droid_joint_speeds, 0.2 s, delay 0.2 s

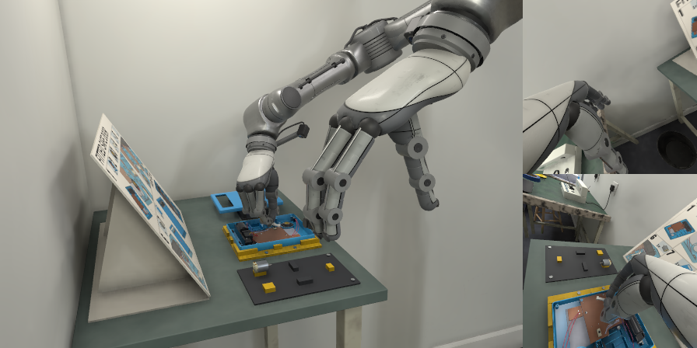R joints 25 62 -41 87 94 -45 -31, 587 -406 52, -12 14 -98, 75 67 0, 0, tips 18 43 122, 20 59 124, 7 47 72, -11 44 64. L joints 69 38 -62 92 -136 79 -113, 673 48 252, 0 0 -100, -100 0 0, 104, tips 9 10 133, 25 -112 135, 6 -113 135, -11 -113 131. Torso joints 856. Base. Camera 924 383 410, -36 -89 -29, -92 39 -4

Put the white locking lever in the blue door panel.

[0.24, -0.16, 0.06, -0.59, 0.25, -0.71, -0.97, 1.00, 0.000, 0.000, 0.000, 0.000, 0.000, 0.000, 0.000, 0.000, 0.000, 0.000, 0.000, 0.000, 0.00, 0.00, 0.00, 0.00, 0.00, 0.00, 0.00, 0.00, 0.000, 0.000, 0.000, 0.000, 0.000, 0.000, 0.000, 0.000, 0.000, 0.000, 0.000, 0.000, 0.000, 0.000, 0.000, 0.00]
